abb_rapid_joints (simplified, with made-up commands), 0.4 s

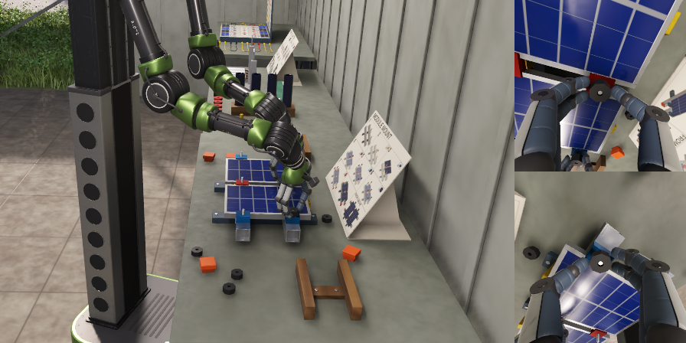R joints 3 15 68 38 -68 106, 586 -190 101, 0 -1 -100, -50 -87 1, 32, tips 0 -25 145, 12 24 147, -12 23 147. L joints -33 11 73 -38 -69 -107, 511 11 101, -1 0 -100, 86 51 -1, 30, tips 0 24 145, 12 -23 146, -12 -24 146. Torso joints 837. Base. Camera 888 -1573 845, -26 87 -41, 95 31 5
T_ROB_R: MoveAbsJ [3.4,15.1,67.7,37.9,-67.6,106.1], v10, fine, tool0;
T_ROB_R: g_MoveTo 31.6;
T_ROB_R: Set_thumb [0.0,-25.0,144.7];
T_ROB_R: Set_index [11.5,24.0,147.0];
T_ROB_R: Set_middle [-11.5,23.3,146.6];
T_ROB_L: MoveAbsJ [-33.4,10.9,73.3,-37.6,-69.4,-106.8], v10, fine, tool0;
T_ROB_L: g_MoveTo 30.5;
T_ROB_L: Set_thumb [0.0,24.2,144.9];
T_ROB_L: Set_index [11.5,-23.0,146.1];
T_ROB_L: Set_middle [-11.5,-23.8,146.1];
Set_torso [836.9];
Set_base [0.0,0.0,0.0];

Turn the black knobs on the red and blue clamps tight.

T_ROB_R: MoveAbsJ [3.1,29.6,45.3,32.6,-98.5,53.8], v300, fine, tool0;
T_ROB_R: g_MoveTo 33.6;
T_ROB_R: Set_thumb [0.0,-26.0,145.7];
T_ROB_R: Set_index [11.5,25.1,147.0];
T_ROB_R: Set_middle [-11.5,24.8,146.6];
T_ROB_L: MoveAbsJ [-32.8,23.6,55.0,-32.5,-101.7,-55.6], v200, fine, tool0;
T_ROB_L: g_MoveTo 33.4;
T_ROB_L: Set_thumb [0.0,26.1,145.4];
T_ROB_L: Set_index [11.5,-25.0,146.1];
T_ROB_L: Set_middle [-11.5,-24.8,146.1];
